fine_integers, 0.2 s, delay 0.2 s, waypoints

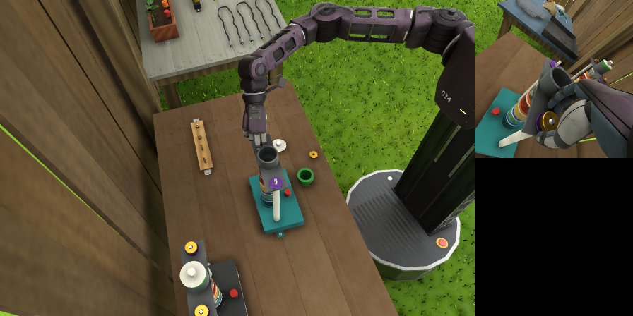R 608 -180 294, 0 1 -100, 43 90 0, 38, tips 13 14 105, 20 64 106, 5 65 105, -8 34 56, -18 33 50. Base. Camera 826 369 1099, -13 -54 -83, -91 39 -10
60775,-18004,29369,-6923,-30588,-79,3834,1285,1374,10490,2019,6434,10562,499,6501,10529,-845,3385,5552,-1766,3334,4993,0,0,0

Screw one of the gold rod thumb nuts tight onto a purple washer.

60753,-18255,29420,-7004,-30585,-20,3834,1321,1376,10499,2020,6420,10561,499,6486,10526,-845,3383,5494,-1733,3319,4841,-24,17,1
